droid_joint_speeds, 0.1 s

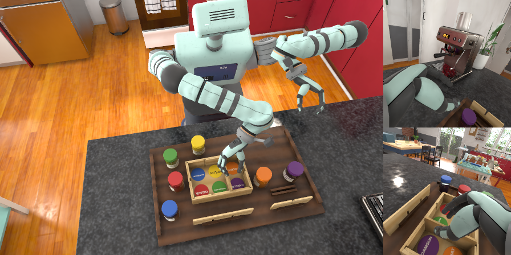R joints 138 23 -106 72 -131 122 -57, 619 -16 113, 53 3 -85, 5 -100 0, 28, tips 13 19 104, 18 60 105, 3 60 105. L joints 136 88 -81 136 -157 122 -61, 506 231 244, 79 -29 -54, -35 -94 0, 27, tips 13 -20 104, 18 -59 105, 3 -59 105. Torso joints 142. Base. Camera 928 -144 856, -56 1 -83, 10 99 -5

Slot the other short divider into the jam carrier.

[-0.05, 0.15, 0.21, 0.13, -0.09, -0.55, -0.13, 0.65, 0.000, 0.000, 0.000, 0.000, 0.000, 0.000, 0.000, 0.000, 0.000, 0.00, -0.01, 0.00, 0.00, 0.00, 0.00, 0.00, 0.66, 0.000, 0.000, 0.000, 0.000, 0.000, 0.000, 0.000, 0.000, 0.000, 0.000, 0.000, 0.000, 0.00]
